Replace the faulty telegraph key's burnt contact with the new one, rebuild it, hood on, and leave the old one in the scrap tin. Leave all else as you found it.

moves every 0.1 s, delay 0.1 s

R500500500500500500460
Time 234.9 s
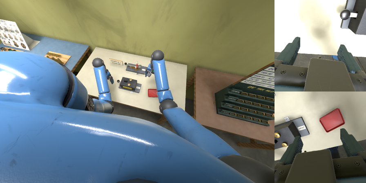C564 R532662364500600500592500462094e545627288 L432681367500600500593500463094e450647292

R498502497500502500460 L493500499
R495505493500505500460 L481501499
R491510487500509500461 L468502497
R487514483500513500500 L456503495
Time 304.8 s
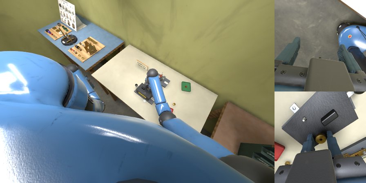C564 R527690351500600500472500596033e545638273 L388685356500600500593500463094e436644294

R500500500500554500500
R500500500500554500500
R500499500500554500500
R500499500500554500500
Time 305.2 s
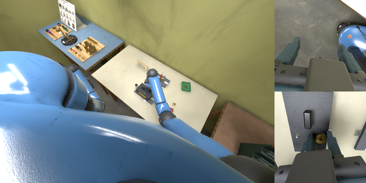C564 R527690351500600500553500585033e545638273 L388685356500600500593500463094e436644294

R500500500500554500500
R500500500500554500500
R500500500500554501500
R500500499500554501500
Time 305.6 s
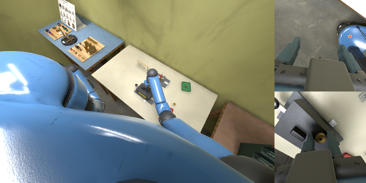C564 R527690351500600500598500518033e545637273 L388685356500600500593500463094e436644294

R501499499500554500500
R500499500500554500500
R500500500500554500500
R500500500500554500500
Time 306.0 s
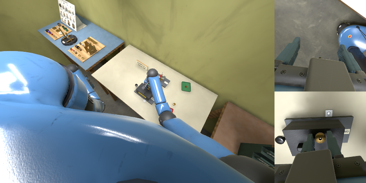C564 R527690351500600500579500439033e545637273 L388685356500600500593500463094e436644294

R500500500500554500500
R500500500500554500500
R500499500500554500500
R500499500500554500500
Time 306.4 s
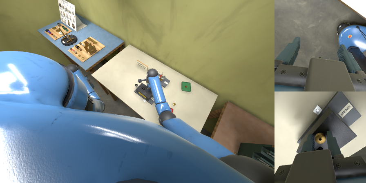C564 R527690351500600500508500400033e545637273 L388685356500600500593500463094e436644294

R500500500500554500500
R500500499500554500500
R500500499500554500500
R500500500500551500500
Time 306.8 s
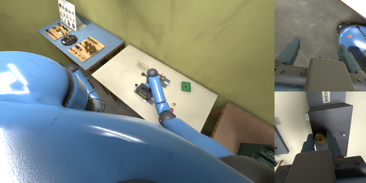C564 R527690351500600500432500427033e545637273 L388685356500600500593500463094e436644294

R500500500500531500500
R500499500501510500500
hold
R500500500500500500467
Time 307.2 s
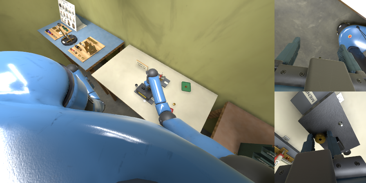C564 R527690351500600500409500458033e545637273 L388685356500600500593500463094e436644294

hold
hold
hold
hold
hold
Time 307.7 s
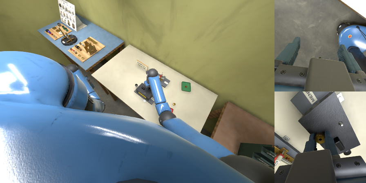C564 R527691351500600500409500458024e545637273 L388685356500600500593500463094e436644294

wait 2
R500499499500477500500
R500499499500455500500
R500499499500449500500
R500499499500448500500
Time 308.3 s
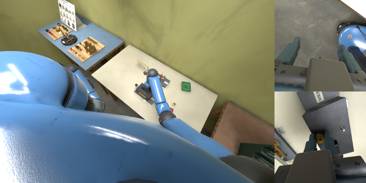C564 R527690351500600500429500430023e545637273 L388685356500600500593500463094e435644294

R500498499500448500500
R500498499500448500500
R500498499500448500500
R500498499500448500500
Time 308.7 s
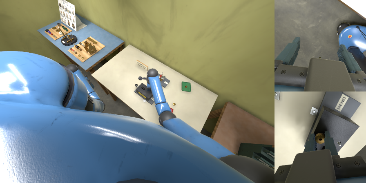C564 R527690351500600500501500400023e545637273 L388685356500600500593500463094e435644294

R500498499500448500500
R500498499500448500500
R500497499500448500500
R500497499500448500500
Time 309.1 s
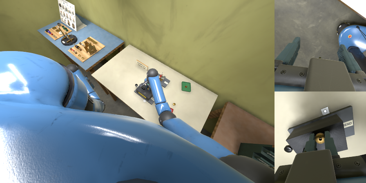C564 R527690351500600500565500424023e545637273 L388685356500600500593500463094e436644294

R500497499500448500500
R500497499500447500500
R500497499500447500500
R500497499500448500500
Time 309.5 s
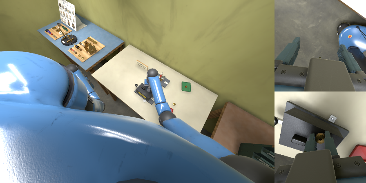C564 R527690351500600500600500494023e545637273 L388685356500600500593500463094e436644294

R500496499500448500500
R500496499500448500500
R500496499500448500500
R500499499500451500500
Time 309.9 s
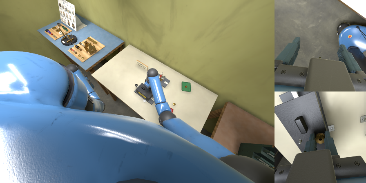C564 R527690351500600500566500575023e545637273 L388685356500600500593500463094e436644294

R500500500500470500500
hold
R500500500500499500500
hold
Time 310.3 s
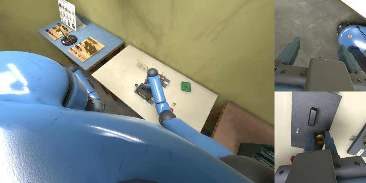C564 R527689351500600500525500597023e545637273 L388685356500600500593500463094e436644294

R500498499
R500493499
R502489500500501500500
R509490501500507500500
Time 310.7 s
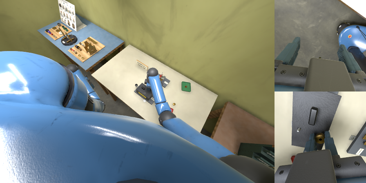C564 R527688351500600500525500597023e545637273 L388685356500600500593500463094e436644294

R520495502500513500500
R535503504500515500500
R547509506500515500500
R552513506500514500500
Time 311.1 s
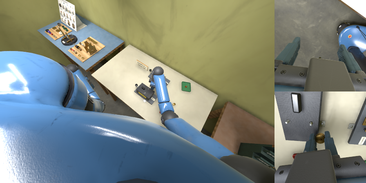C564 R539687353500600500543500590023e549638274 L388685356500600500593500463094e436644294

R552516507500513500500
R551517507500512499500
R550517506500511499500
R550518506500511499500
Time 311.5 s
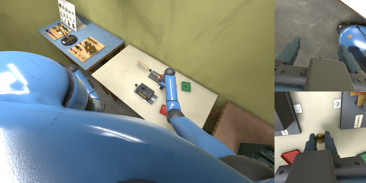C564 R562694356500600499560501580023e557637276 L388685356500600500593500463094e435644294

R550519506501512499500
R549520506501513500500
R546520506500515500500
R535517504500515499500
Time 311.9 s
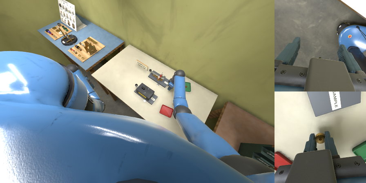C564 R584703358499600500574501567023e566633280 L388685356500600500593500463094e436644294

R521513503501513499500
R509509501501508500500
R502506500
R499506500
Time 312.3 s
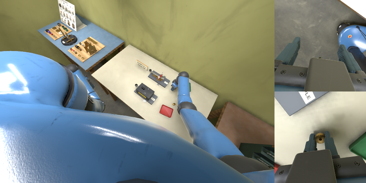C564 R593709359500600500584500554023e571628285 L388685356500600500593500463094e435644294

R499505500500500500515
R500503500
hold
hold
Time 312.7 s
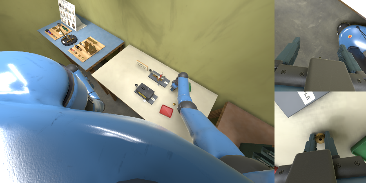C564 R593711359500600500584500554025e572627286 L388685356500600500593500463094e435644294

hold
hold
hold
hold
R500490500
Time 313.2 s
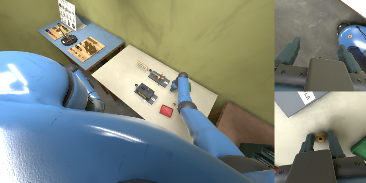C564 R593711359500600500584500554038e572627286 L388685356500600500593500463094e436644294

R497480500500499500487
R484475498500496500500
R468474496499493500500
R456476496500493500500
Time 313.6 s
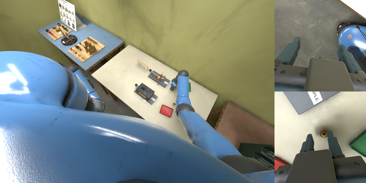C564 R587702359500600500582500557029e569630283 L387685356500600500593500463094e435644294

R449479496500495500500
R447482495499495500500
R447484495500495500500
R447486495500496500500
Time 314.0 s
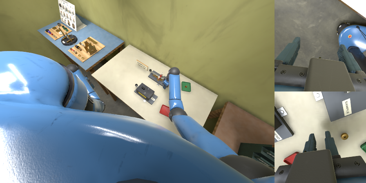C564 R566693357500600500577500564025e560635278 L388685356500600500593500463094e436644294

R447487495499496500500
R447488495500496501500
R446489495500496501500
R446490495500495500500
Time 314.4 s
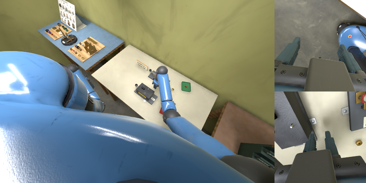C564 R542688355500600500573500569025e551637276 L388685356500600500593500463094e435644294

R447491496500495500500
R450496496500494501500
R458503496499492501500
R476511497
